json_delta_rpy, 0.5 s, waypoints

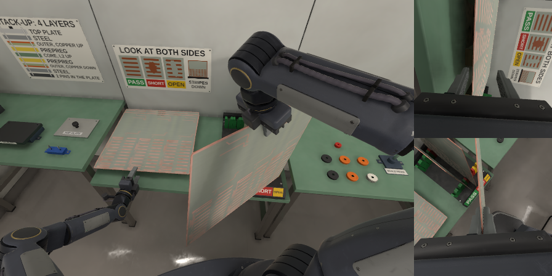R 364 -249 567, 16 -36 -92, -91 -41 0, 2. L 669 190 73, 92 -32 -21, 19 -7 98, 52. Base. Head -14 47. Camera 50 -19 924, 66 -16 -73, -24 -97 0

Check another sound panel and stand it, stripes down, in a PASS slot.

{"right": {"position": {"x": 46.0, "y": -139.5, "z": 2.3}, "rotation": {"roll": -0.6, "pitch": -0.3, "yaw": 25.0}, "grip": 0.00}, "left": {"position": {"x": -0.5, "y": -0.1, "z": 0.5}, "rotation": {"roll": -0.1, "pitch": 0.0, "yaw": 0.0}}, "head": {"pan": 0.1, "tilt": 0.0}}
